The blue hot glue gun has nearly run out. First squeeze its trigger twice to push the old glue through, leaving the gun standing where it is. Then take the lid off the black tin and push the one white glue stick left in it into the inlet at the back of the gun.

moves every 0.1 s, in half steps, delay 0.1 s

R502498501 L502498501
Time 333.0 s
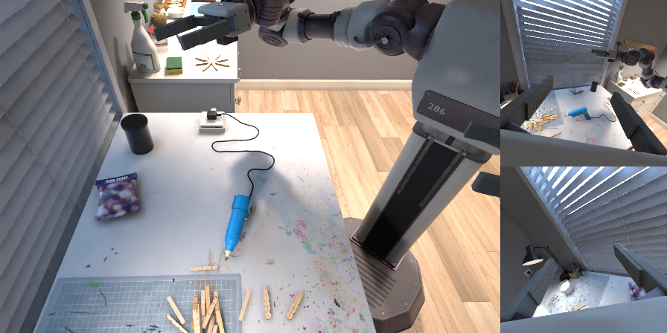C547 R465560384423507437440523577104e523590479 L570562317409507541542510590104e680593267

R502502501 L502502501
R504510501e500510500 L504512501e500514500
R504522501e498522501 L504524501e500526500
R504534501e498534499 L502534499e498538499
R502542499e499546498 L502542499e501546502
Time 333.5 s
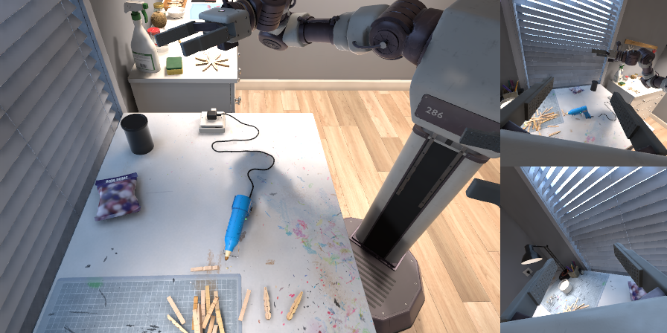C547 R465564384423507437440523577104e523593479 L570565317409507541542510590104e681596267

R502550499e504554499 L502550501e504552505
R502544501e504548499 L502546501e503546503
R505536503e500538500 L504538501e500540500
R504534501e498536501 L504536501e499540498
R502538499e498540501 L502540501e498542501
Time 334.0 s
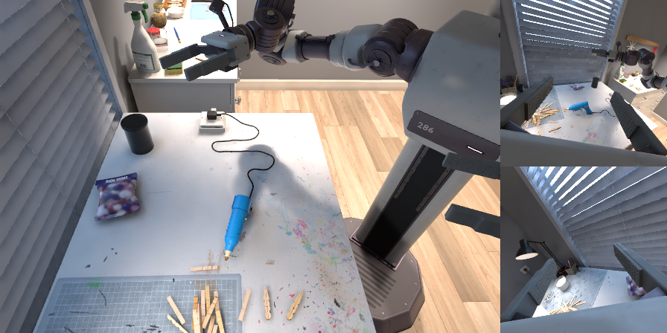C547 R465576384423507437440523577104e524605479 L570578317409507541542510590104e681608267

R502538499e500540500 L502538499e498540501
R502536501e500538500 L502536499e500538500
R504534501e498536501 L502534501e499538498
R504536501e498538501 L504538501e500540500
R502534501e498536501 L504538501e498540499
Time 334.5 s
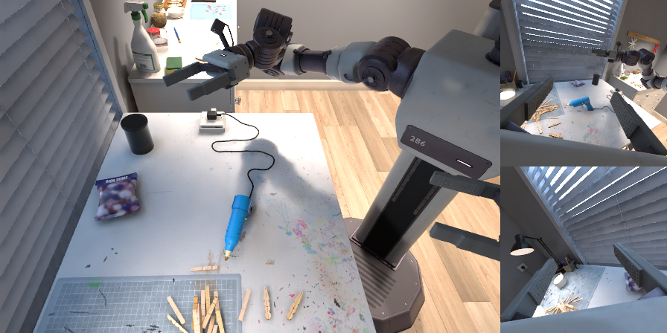C547 R465586384423507437440523577104e524616479 L570588317409507541542510590104e681618267

R502538501e498540501 L502540499e498542501
R502538501e498540501 L502538501e498542501
R502538501e500540500 L502538501e498542501
R502534501e498536501 L502536501e500538500
R504536501e498538501 L502538499e500540500
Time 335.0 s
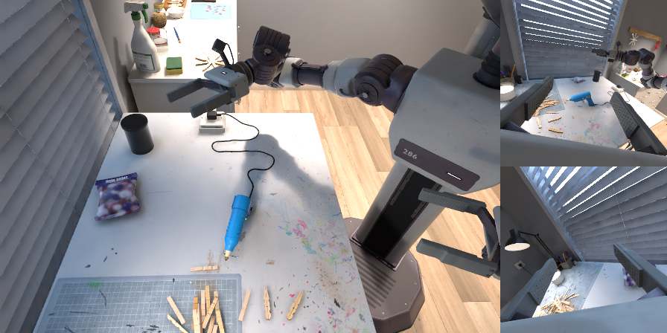C547 R465598384423507437440523577104e524628479 L570600317409507541542510590104e681631267

R504536499e498536501 L502536499e498538499
R502528499e494526500 L502528501e495532495
R502516501e494514500 L502516501e495522495
Re496504501
hold
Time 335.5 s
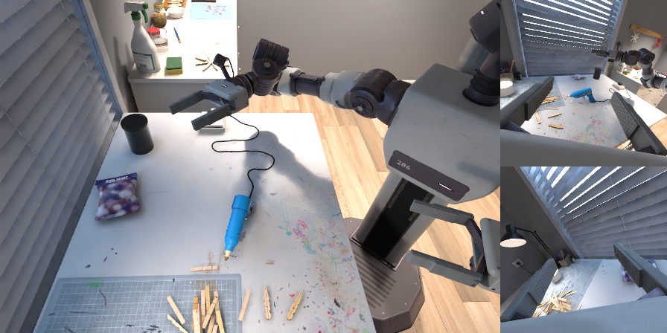C547 R465604384423507437440523577104e523634479 L570606317409507541541510590104e680637267

hold
hold
L496504507500502500476e509478495
L491506513502500499500e523454491
L492508509504498499500e529446492
L493508512503500497500e523436491
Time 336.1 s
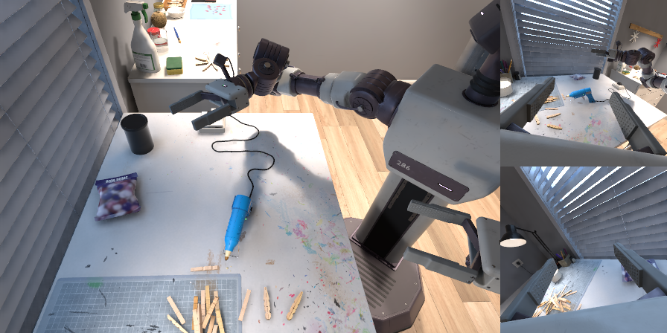C547 R465604384423507437440523577104e523634479 L569606318409507541542510590095e682633266

L492510515503502497500e516428491
L492508509506500498500e515424496
L491510511506500498500e509426493
Re498498501 L489510513503500497500e496420495
L491512507503498497500e495418497
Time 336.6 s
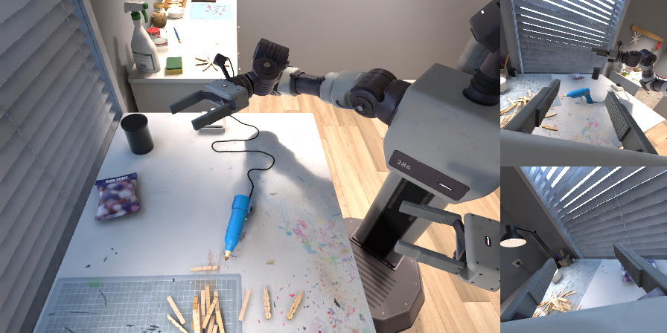C547 R465604384423507437440523577104e523634479 L566608321409507542542505591080e687614263

L492510502505496496500e490432501
L493512504e483466499
L490514509503500497500e476484496
L473522522510498493500e445498489
L451544545517496487500
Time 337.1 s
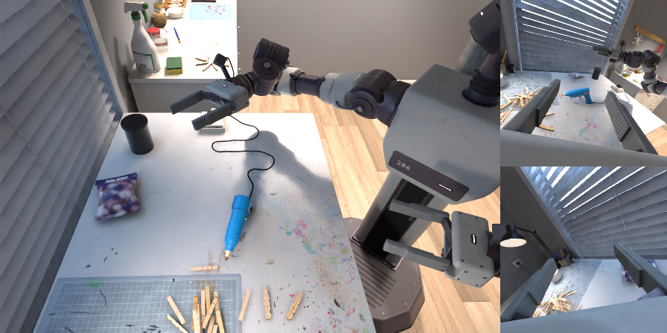C547 R465604384423507437440523577104e523634479 L563611323409508540540501591080e683600263

L434554559521496486500
L430556560523494485500
L432556559523494485500
L434554560523494485500e379540512
L434556559525494485500e381544522
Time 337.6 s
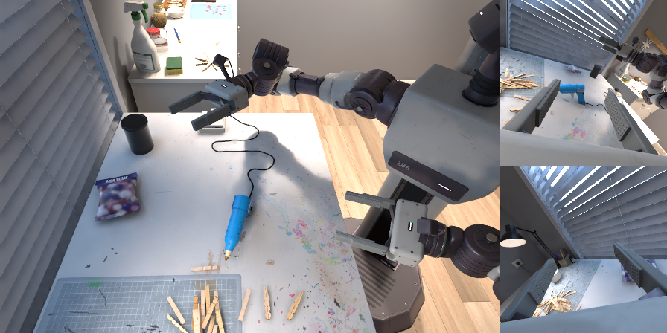C547 R465604384423507437440523577104e523634479 L544626338409513538534476591080e646609261

L434556559523494487500e388546530
L434558559523496485500e400550535
L433554557523496485500e408548541
L438556551523494485500e419548544
L446558545523494487500e432546545
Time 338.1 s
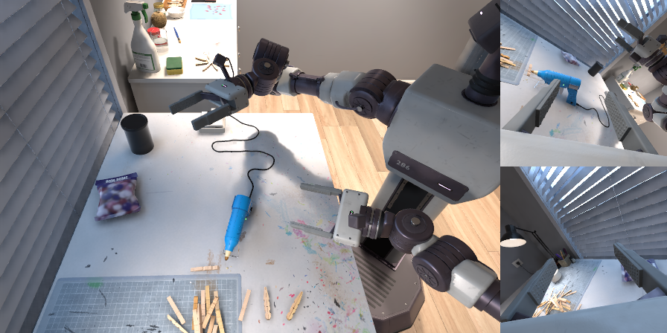C547 R465604384423507437440523577104e523634479 L528640353409518538527455585080e624619269

L453562538516496491500e449556542
L458564529507498496500
L466566520
L473570514
L478568510
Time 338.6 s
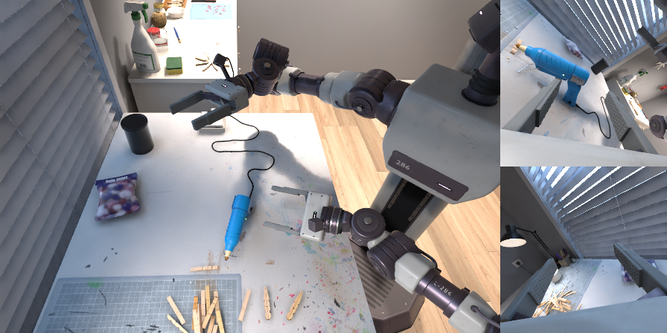C547 R465604384423507437440523577104e523634479 L515657362409520537521444580080e612634279

L480566510
L487548506
L497520503
hold
hold
